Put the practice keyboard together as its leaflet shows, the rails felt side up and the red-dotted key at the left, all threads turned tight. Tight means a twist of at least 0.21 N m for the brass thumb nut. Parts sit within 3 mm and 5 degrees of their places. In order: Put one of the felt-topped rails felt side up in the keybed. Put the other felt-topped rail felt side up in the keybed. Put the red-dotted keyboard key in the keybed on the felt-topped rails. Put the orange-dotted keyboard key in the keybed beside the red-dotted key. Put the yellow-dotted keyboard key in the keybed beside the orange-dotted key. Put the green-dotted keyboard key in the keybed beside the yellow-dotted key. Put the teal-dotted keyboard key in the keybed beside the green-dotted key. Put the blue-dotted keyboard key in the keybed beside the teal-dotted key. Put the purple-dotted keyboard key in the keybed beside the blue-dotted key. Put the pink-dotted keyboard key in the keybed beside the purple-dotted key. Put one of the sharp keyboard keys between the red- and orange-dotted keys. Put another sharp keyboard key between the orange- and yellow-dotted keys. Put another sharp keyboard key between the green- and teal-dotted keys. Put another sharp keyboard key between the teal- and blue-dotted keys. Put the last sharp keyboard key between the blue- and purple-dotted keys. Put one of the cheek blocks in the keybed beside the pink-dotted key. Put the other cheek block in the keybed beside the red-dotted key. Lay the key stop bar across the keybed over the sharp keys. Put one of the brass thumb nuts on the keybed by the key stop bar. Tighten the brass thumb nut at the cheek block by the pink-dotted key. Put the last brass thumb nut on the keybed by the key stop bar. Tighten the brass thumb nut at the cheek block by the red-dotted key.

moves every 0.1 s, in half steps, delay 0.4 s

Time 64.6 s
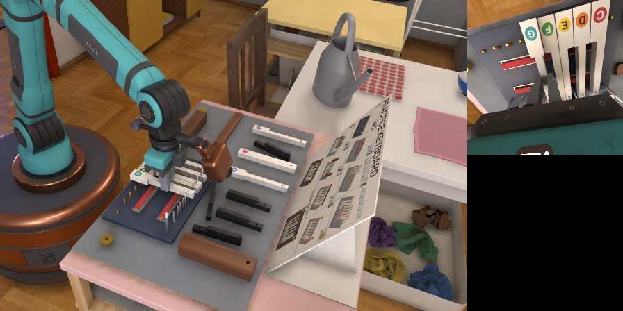C540 R473672423500600500536500593011

hold
R498498502500500500510
R498498502500500500507
hold
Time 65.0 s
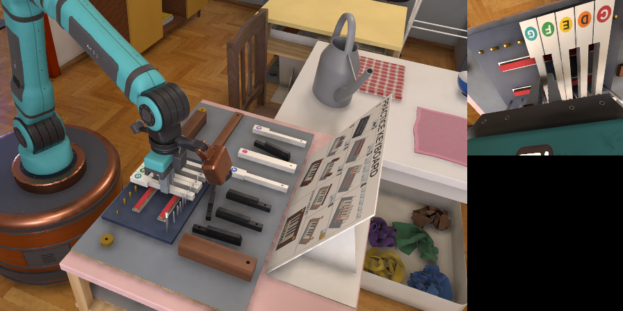C540 R473673423500600500536500593011

R500496502
hold
hold
R498490502
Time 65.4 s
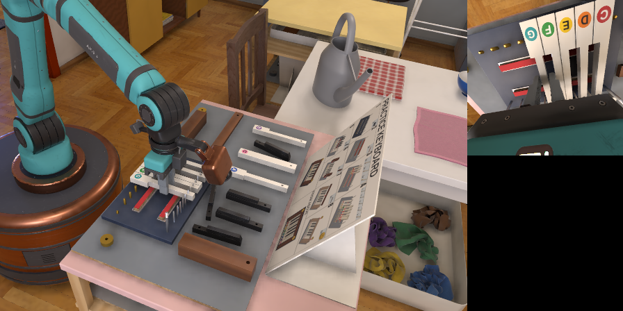C540 R473673423500600500536500593018

R498482502
R505460503
R515436508
R539426516
R567438526
R601460538
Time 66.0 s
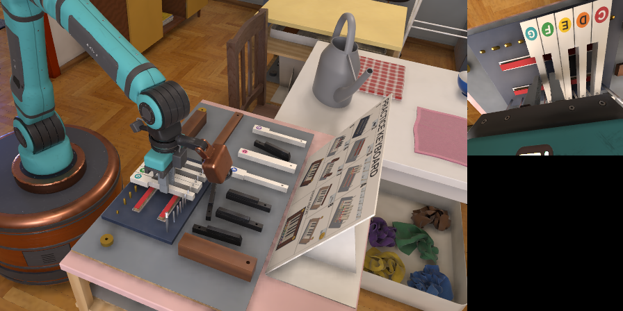C540 R473671424500600500536500593018

R629476548
R653486555
R661494559
R659504558
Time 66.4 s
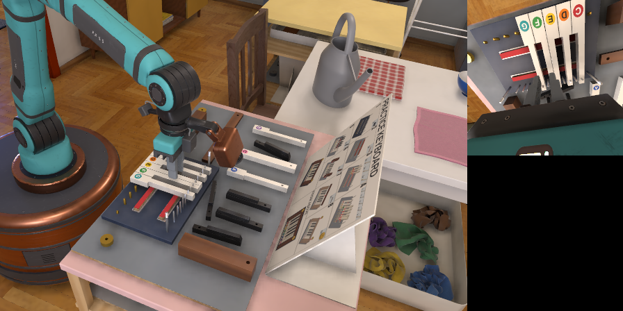C540 R483660427500600500536500593018

R645514556
R621518546
R591516534
R558518521500500498500
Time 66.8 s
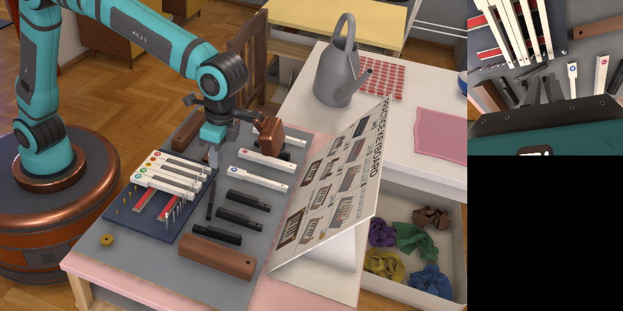C540 R508659436499600500536500593018

R528522512
R511524506
R502520502
R500512500
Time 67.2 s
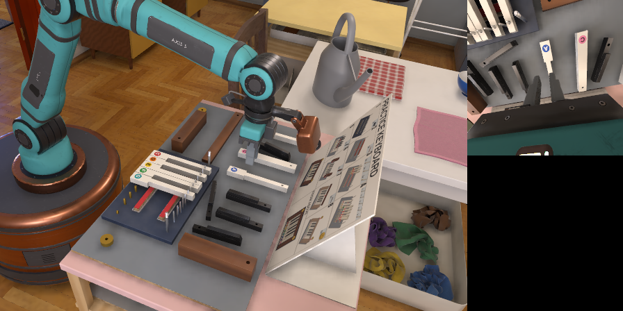C540 R526662442499600500536500593018

hold
hold
hold
hold
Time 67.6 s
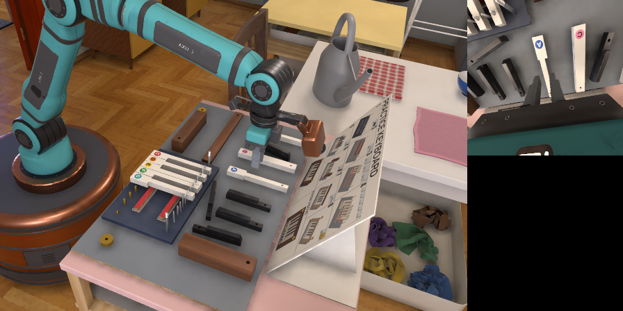C540 R528666443500600500536500593018

hold
R498514500
R498532500
R498552500
R498560502
R498554502
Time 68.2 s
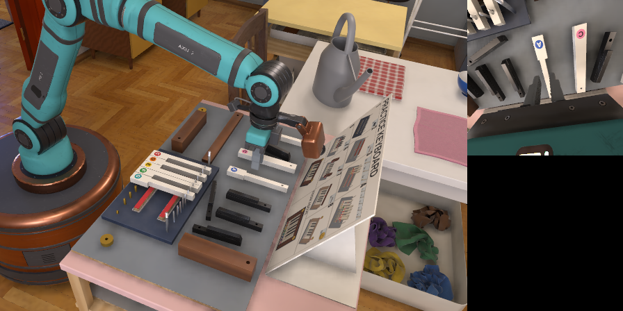C540 R528667443500600500536500593018

R498542502
R498522500
hold
hold
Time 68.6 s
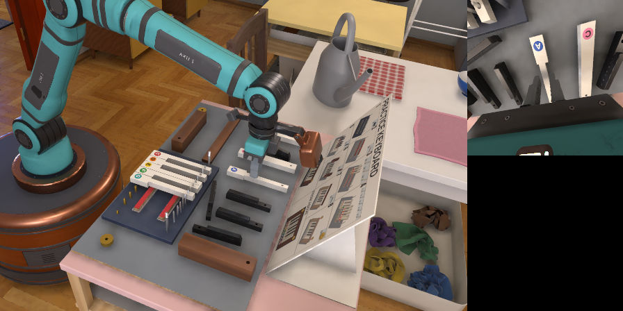C540 R528676443500600500536500593018

R498498500
hold
hold
R498498500500500500482
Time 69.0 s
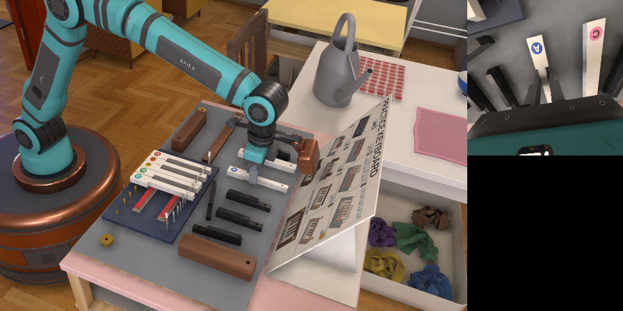C540 R528680443500600500536500593018

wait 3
R498490502
R498476502
R492448499
R481416493
R455390483
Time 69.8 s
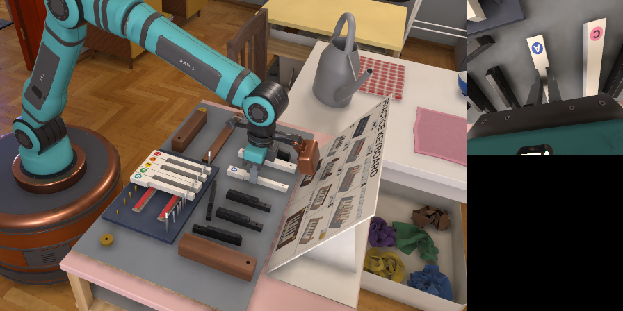C540 R527679443500600500536500593011

R422376470
R386390459
R358422448
R341460440
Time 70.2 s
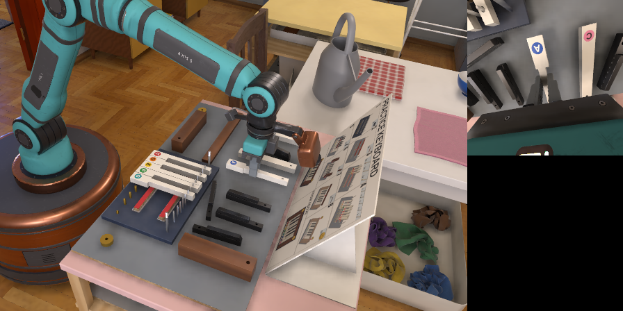C540 R525669441500600500536500593011

R334486437
R334502437
R338514439
R354528446
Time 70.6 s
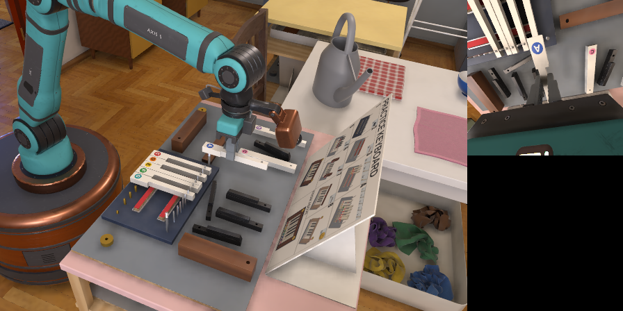C540 R504654434501600500536500593011

R378548457
R414556469
R448550482
R476534492
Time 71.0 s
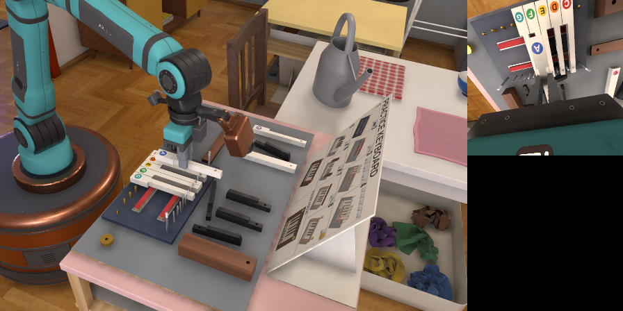C540 R478656423501600500536499593011

R492520499
hold
hold
R498498502
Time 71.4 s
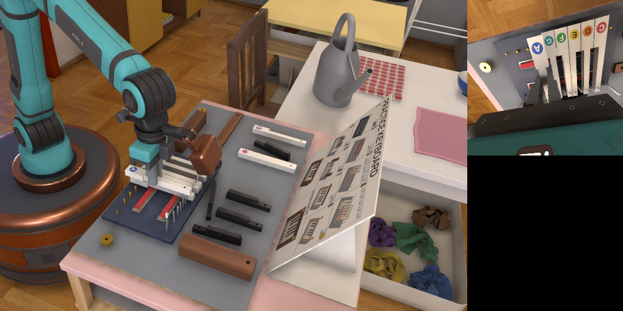C540 R466665419500600500536500593011

R498498502
hold
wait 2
R500500502
R500502502
